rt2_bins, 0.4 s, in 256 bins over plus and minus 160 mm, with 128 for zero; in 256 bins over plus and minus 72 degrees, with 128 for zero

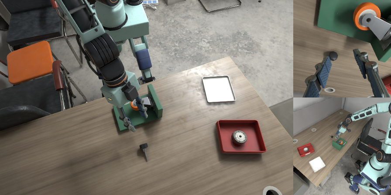R 563 -1 103, 35 15 -92, -62 78 -10, 56. Base. Camera 798 1 693, -47 8 -88, 25 97 -5

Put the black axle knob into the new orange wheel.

0 154 128 118 139 117 89 152 128 128 128
